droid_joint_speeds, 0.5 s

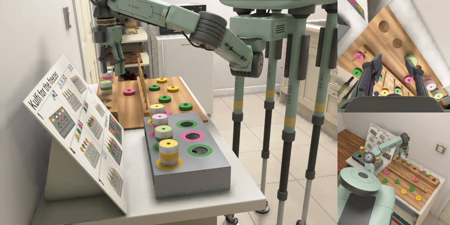R joints -24 117 78 77 65 106 99, 729 -182 1033, 0 0 -100, 37 -93 -1, 60. Torso joints 577. Base. Camera 1209 808 1296, -54 -75 -37, -80 60 -4

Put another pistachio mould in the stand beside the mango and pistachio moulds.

[0.33, 0.00, 0.10, -0.21, 0.04, 0.00, -0.09, 0.50, 0.000, 0.000, 0.000, 0.000]
